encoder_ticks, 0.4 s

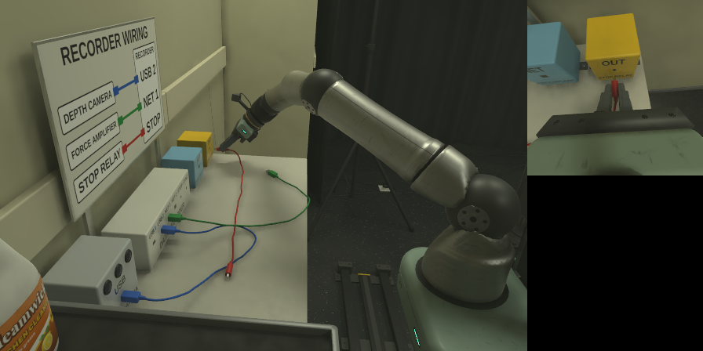R joints 34 64 -41 61 90 62 -94, 611 -536 58, 71 0 -70, 0 -100 0, 11. Torso joints 436. Base. Camera 367 643 537, 9 -90 -44, -99 -10 2
2430,2779,1582,2740,3069,2750,974,11,436,0,0,2048

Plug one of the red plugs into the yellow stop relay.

2433,2794,1584,2699,3062,2746,1005,0,436,0,0,2048
